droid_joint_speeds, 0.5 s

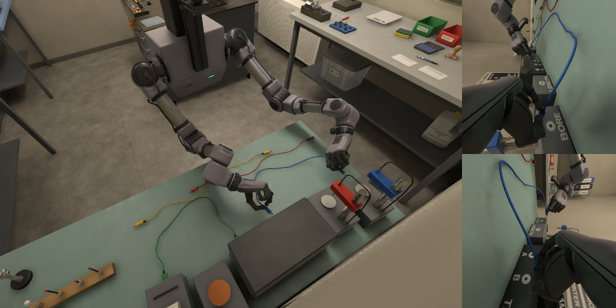R joints 33 -12 95 26 -72 -91, 691 -95 73, 79 -1 -61, 13 98 15, 1, tips 14 34 110, 21 54 110, 5 45 62, -12 43 56, -28 40 51. L joints 46 14 73 63 -76 -106, 734 243 72, 76 -16 -63, 8 99 -15, 0, tips 14 -35 109, 22 -56 110, 5 -45 62, -12 -44 55, -28 -41 50. Torso joints 348. Base. Camera 925 -359 815, -54 31 -78, 55 83 -5

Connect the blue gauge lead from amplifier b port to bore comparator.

[-0.09, 0.11, -0.04, 0.16, 0.10, -0.07, 1.00, 0.000, 0.000, 0.000, 0.000, 0.000, 0.000, 0.000, 0.000, 0.000, 0.000, 0.000, 0.000, 0.000, 0.000, 0.000, -0.17, 0.01, 0.12, 0.01, 0.09, 0.01, 1.00, 0.000, 0.000, 0.000, 0.000, 0.000, 0.000, 0.000, 0.000, 0.000, 0.000, 0.000, 0.000, 0.000, 0.000, 0.000, 0.000, 0.000, 0.000, 0.000]
